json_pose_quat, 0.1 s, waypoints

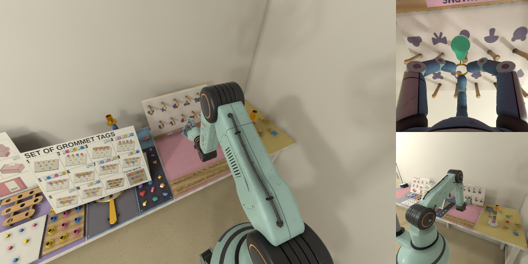R 650 -47 942, 99 -3 -11, 8 83 55, 21, tips 0 -20 132, 16 9 132, -16 9 132. Base. Head -25 47. Camera 42 177 1562, 62 -29 -73, -42 -91 0
{"arm": {"position": [0.650, -0.047, 0.942], "rotation": [0.642, 0.227, 0.708, 0.185], "gripper": 0.021, "thumb": [0.000, -0.020, 0.132], "index": [0.016, 0.009, 0.132], "middle": [-0.016, 0.009, 0.132]}, "base": [0.000, 0.000, 0.000], "head": [-0.436, 0.821]}

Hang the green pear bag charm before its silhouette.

{"arm": {"position": [0.672, -0.036, 0.944], "rotation": [0.678, 0.182, 0.687, 0.187], "gripper": 0.007, "thumb": [0.000, -0.017, 0.131], "index": [0.011, 0.006, 0.130], "middle": [-0.012, 0.007, 0.130]}, "head": [-0.429, 0.820]}
